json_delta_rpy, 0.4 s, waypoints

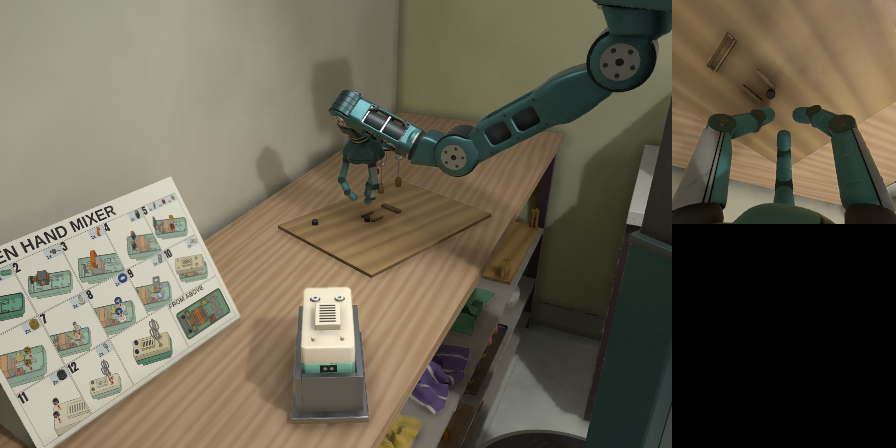R 568 195 92, 0 1 -100, -41 91 1, 26, tips 0 -22 152, 18 10 152, -18 11 152. Base. Camera -552 998 702, 75 -49 -45, -55 -84 -1

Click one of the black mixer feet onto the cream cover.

{"arm": {"position": {"x": 12.1, "y": -21.9, "z": -29.4}, "rotation": {"roll": -0.4, "pitch": -0.5, "yaw": -4.1}, "grip": 0.18, "thumb": {"thumb_x": 0.0, "thumb_y": -0.1, "thumb_z": 0.0}, "index": {"index_x": 0.4, "index_y": -0.1, "index_z": 0.1}, "middle": {"middle_x": -0.2, "middle_y": 0.4, "middle_z": 0.1}}}
